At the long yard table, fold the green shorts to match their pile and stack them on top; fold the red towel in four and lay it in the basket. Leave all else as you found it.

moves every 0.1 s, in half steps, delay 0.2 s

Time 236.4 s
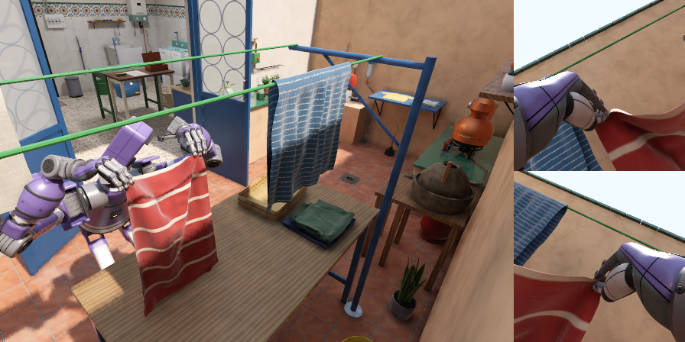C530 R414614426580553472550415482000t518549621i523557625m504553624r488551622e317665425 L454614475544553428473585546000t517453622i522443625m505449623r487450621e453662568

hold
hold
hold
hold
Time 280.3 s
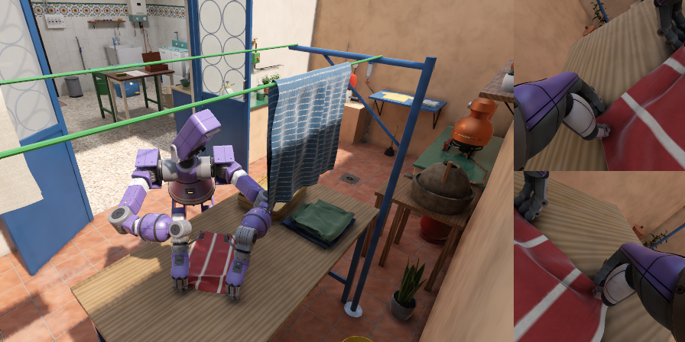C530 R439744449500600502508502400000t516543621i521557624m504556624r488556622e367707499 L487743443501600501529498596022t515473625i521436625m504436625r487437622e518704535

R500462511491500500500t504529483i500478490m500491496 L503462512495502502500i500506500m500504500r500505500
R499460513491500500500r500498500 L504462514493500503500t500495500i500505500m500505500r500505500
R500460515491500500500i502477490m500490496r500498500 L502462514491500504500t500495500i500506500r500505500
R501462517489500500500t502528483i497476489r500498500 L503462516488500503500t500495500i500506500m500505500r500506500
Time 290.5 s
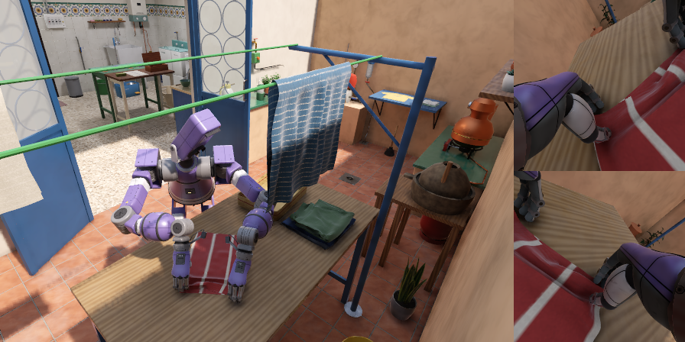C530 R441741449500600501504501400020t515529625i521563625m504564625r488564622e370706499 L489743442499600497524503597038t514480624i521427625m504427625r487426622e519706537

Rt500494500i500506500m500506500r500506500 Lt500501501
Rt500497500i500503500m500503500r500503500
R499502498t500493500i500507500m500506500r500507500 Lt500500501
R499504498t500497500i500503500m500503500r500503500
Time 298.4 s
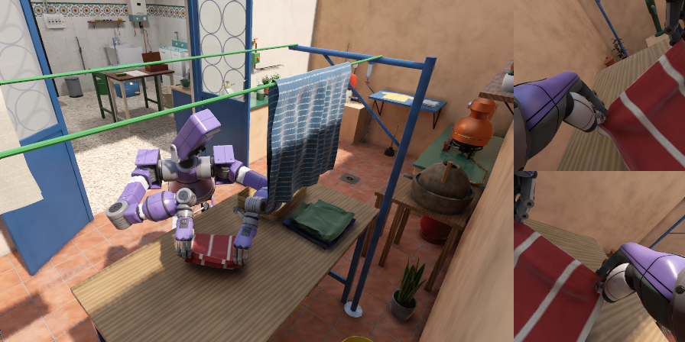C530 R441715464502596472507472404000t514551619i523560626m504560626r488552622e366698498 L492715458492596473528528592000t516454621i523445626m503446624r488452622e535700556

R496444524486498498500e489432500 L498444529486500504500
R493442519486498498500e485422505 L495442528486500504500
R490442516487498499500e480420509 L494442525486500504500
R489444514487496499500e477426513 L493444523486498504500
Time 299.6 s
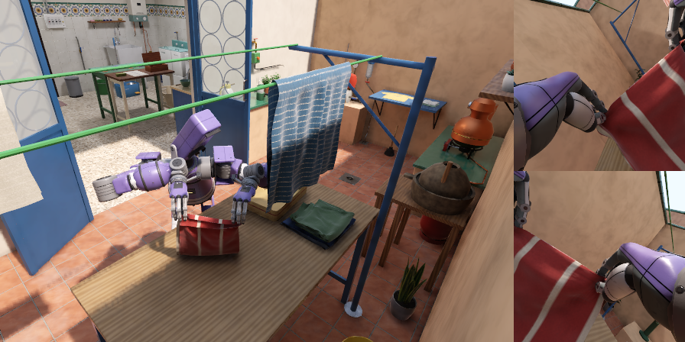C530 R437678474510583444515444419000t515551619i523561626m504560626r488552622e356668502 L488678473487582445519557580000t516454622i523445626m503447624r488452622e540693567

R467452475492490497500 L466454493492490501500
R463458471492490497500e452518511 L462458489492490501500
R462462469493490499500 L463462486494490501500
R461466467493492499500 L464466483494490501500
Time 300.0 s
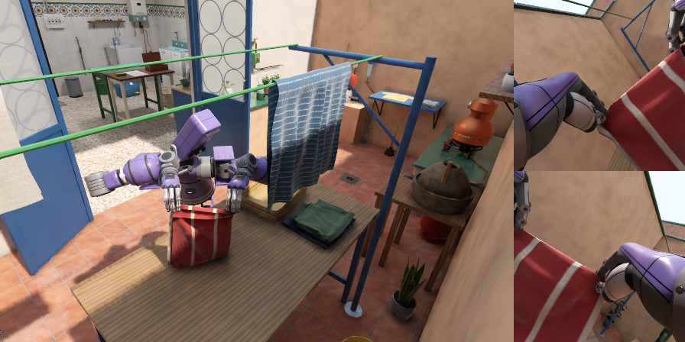C530 R432666471516578439520437425000t515551619i523561626m504560626r488552622e347666506 L482666473489578438513563577000t516454622i523445626m503447624r488452622e538689560

R464472470495492498500 L467472484496492500500
R474478477497494497500 L473480488496494500500
R482486484497496499500 L482486490
R491492491 L491492495
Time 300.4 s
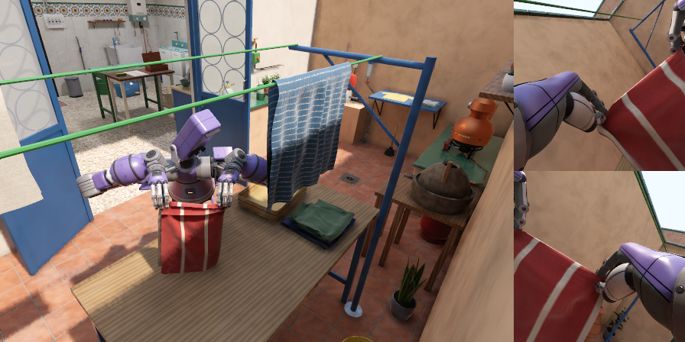C530 R424659464521575437524434429000t515551619i523561626m504560626r488552622e338669508 L474659470493575434507566575000t516454622i523445626m503447624r488452622e532685550

L497498499500498500500
R500500500 L500500500
hold
hold
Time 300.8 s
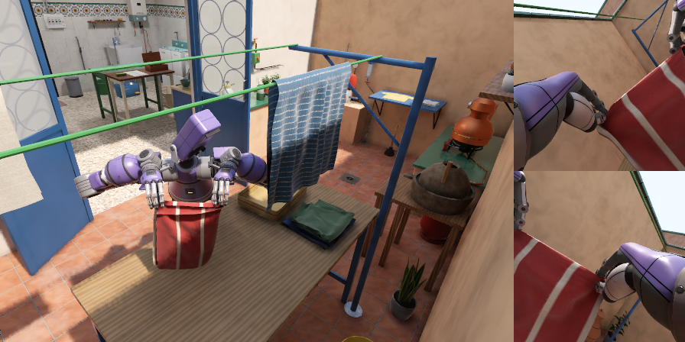C530 R422657462522574437525433430000t515551619i523561626m504560626r488552622e336670509 L472657469495574433506567574000t516454622i523445626m503447624r488452622e530683547

hold
hold
hold
hold
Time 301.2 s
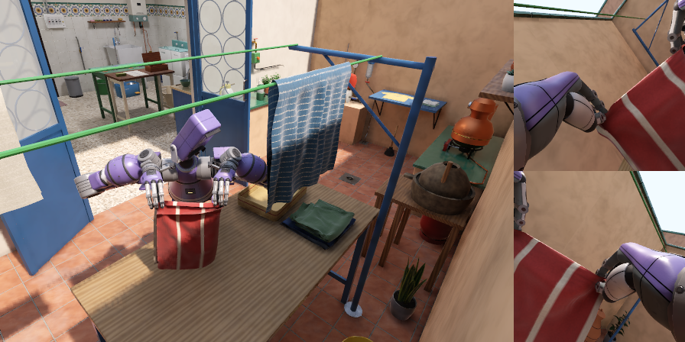C530 R422657462522574437525433430000t515551619i523561626m504560626r488552622e336670509 L472657468495574433506567574000t516454622i523445626m503447624r488452622e530683547

hold
hold
hold
hold
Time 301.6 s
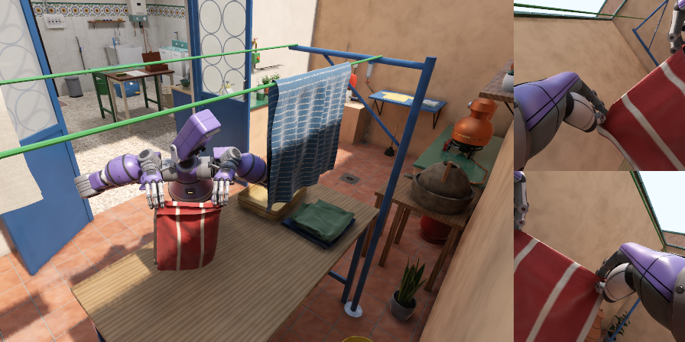C530 R422657462522574437525433430000t515551619i523561626m504560626r488552622e336670509 L472657468495574433506567574000t516454622i523445626m503447624r488452622e530683547

hold
hold
hold
hold
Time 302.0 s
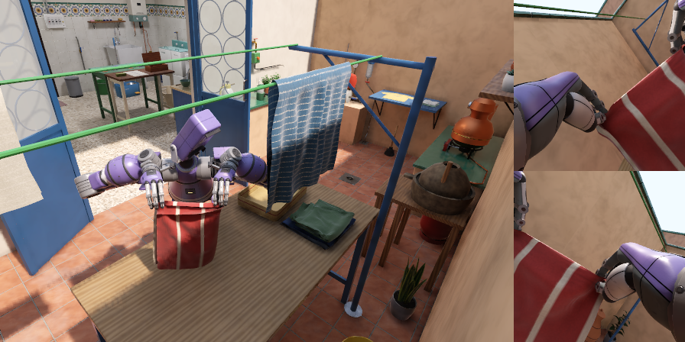C530 R422657462522574437525433430000t515551619i523561626m504560626r488552622e336670509 L472657468495574433506567574000t516454622i523445626m503447624r488452622e530683547

hold
hold
hold
hold
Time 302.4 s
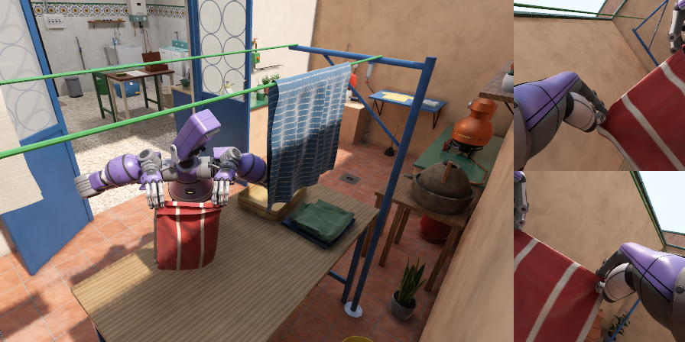C530 R422657462522574437525433430000t515551619i523561626m504560626r488552622e336670509 L472657468495574433506567574000t516454622i523445626m503447624r488452622e530683547

hold
hold
B499499502
B496496507
B491491515
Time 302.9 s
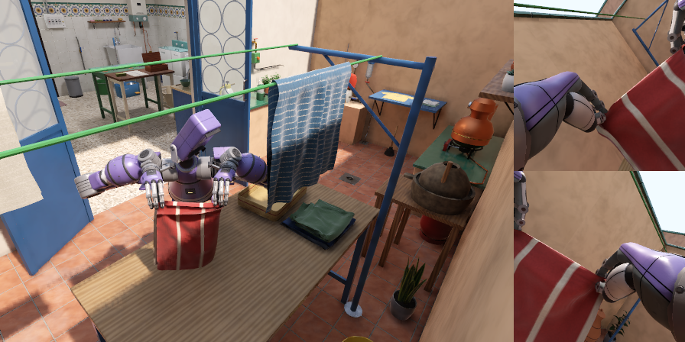C530 R422657462522574437525433430000t515551619i523561626m504560626r488552622e336670509 L472657468495574433506567574000t516454622i523445626m503447624r488452622e530683547

B486485524
B482480532
B478475540
B475472545
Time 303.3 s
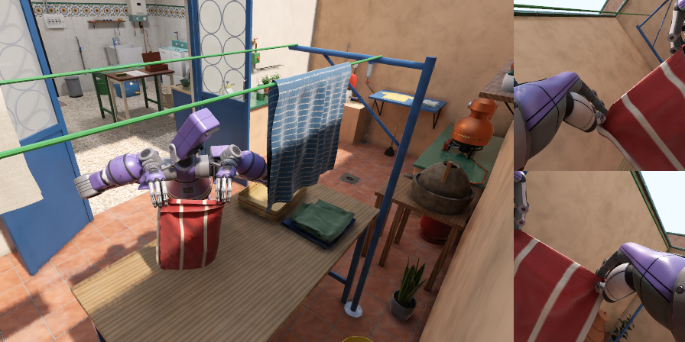C530 R425657466526574438529433432000t515551619i523561626m504560626r488552622e336670509 L474657475498574433502567574000t516454622i523445626m503447624r488452622e528683554

B472469551
B469465557
B467462560
B466461561
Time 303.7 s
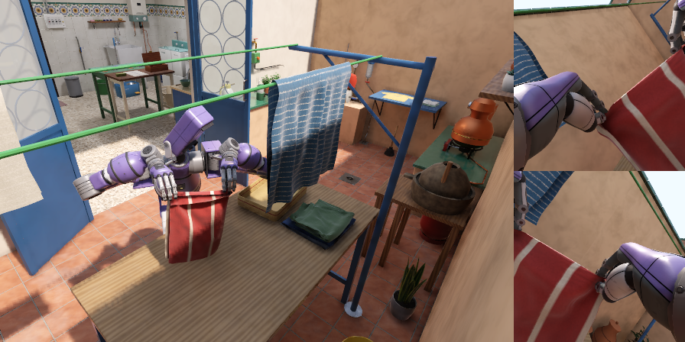C530 R430657477534574442538433436000t514551619i523561626m504560626r488552622e336670507 L478657493508574434491567574000t516454622i523445626m503447624r488452622e521683578

B465460564
B466461562
B467462562
B469464558
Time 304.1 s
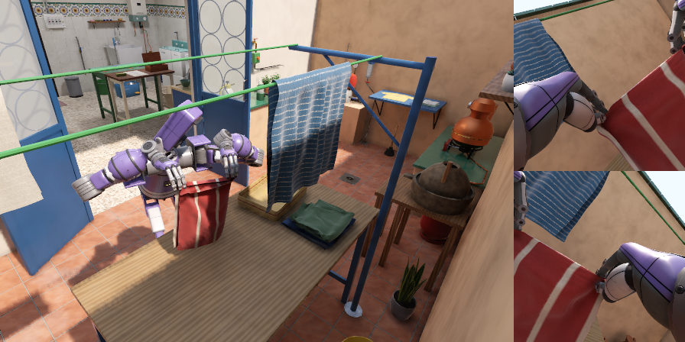C530 R434657493544574450549433445000t514551619i523561626m504560626r488552622e336670505 L478657518520574436478567571000t516454621i523445626m503447624r488452622e505683608

B470466555
B472469550
B476474543
B480477537
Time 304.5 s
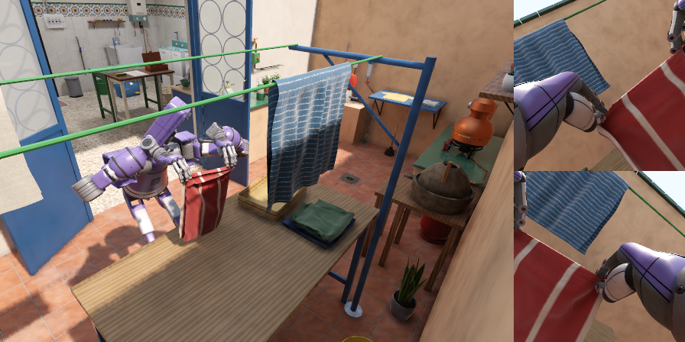C530 R435657509552574458558433454000t514551619i523561626m504560626r488552622e338670503 L474657541531574440466567566000t516454621i523445626m503447624r488452622e485683635

B484482528
B488487521
B493493513
hold
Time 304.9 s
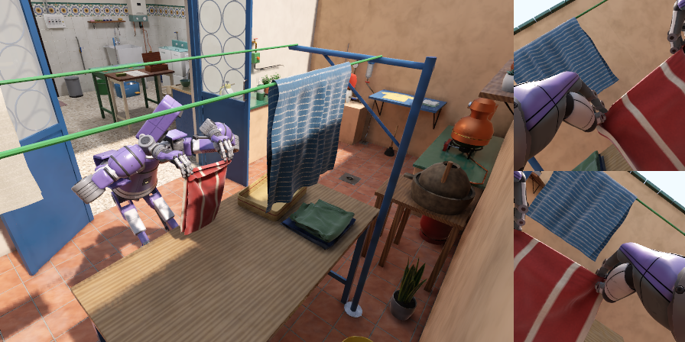C530 R435657517556574463562433460000t514551619i523561626m504560626r488552622e338670502 L471657553537574444459567562000t516454621i523444626m503447624r488452622e470683650

hold
hold
hold
hold
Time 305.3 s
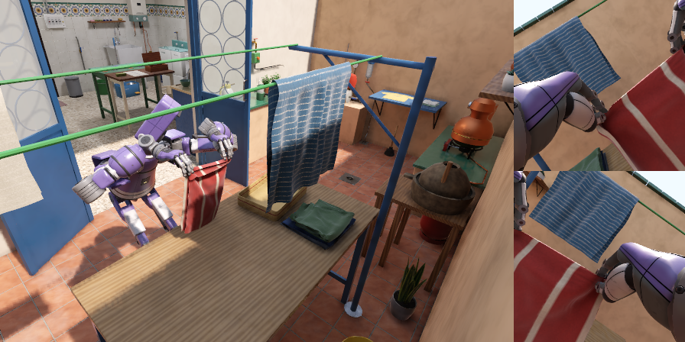C530 R436657519557574464563433461000t514551619i523561626m504560626r488552622e339670502 L471657555537574445458567562000t516454621i523444626m503447624r488452622e467683652

hold
hold
hold
hold
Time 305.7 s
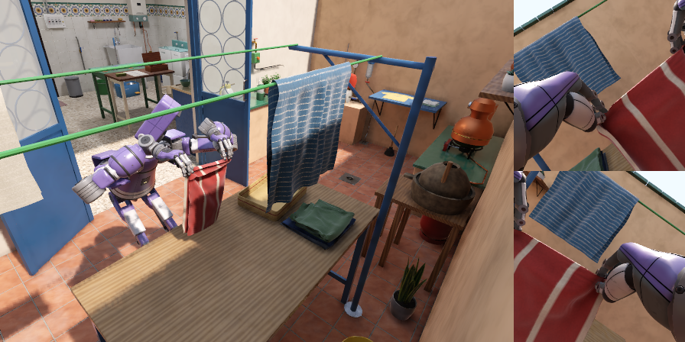C530 R435657519557574464563433461000t514551619i523561626m504560626r488552622e338670502 L470657555538574445458567562000t516454621i523444626m503447624r488452622e467683652

hold
hold
hold
hold
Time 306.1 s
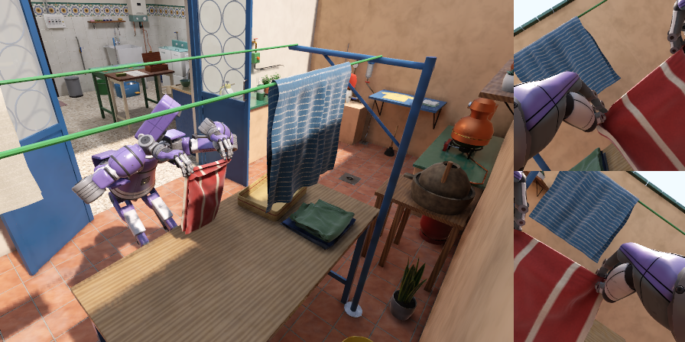C530 R435657519557574464563433461000t514551619i523561626m504560626r488552622e338670502 L470657555538574445458567562000t516454621i523444626m503447624r488452622e467683652

R502502499 L502502499
R505506496 L505506496
R509512491500498500500 L507512492500498500500
R513518485501498502500 L510518489
